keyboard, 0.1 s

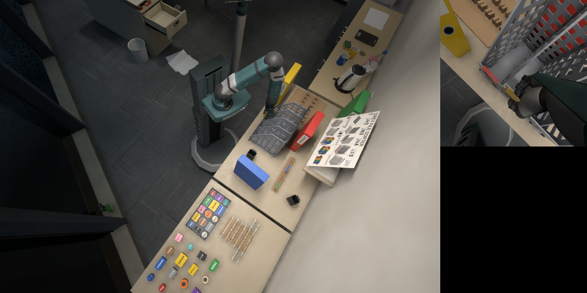R 379 1379 821, -46 83 32, 72 55 -41, 4, tips 19 54 118, 23 72 99, 4 74 105. Base. Camera 2286, 3 93 36, 100 -3 0

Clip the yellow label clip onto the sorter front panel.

> f3 s1 x4
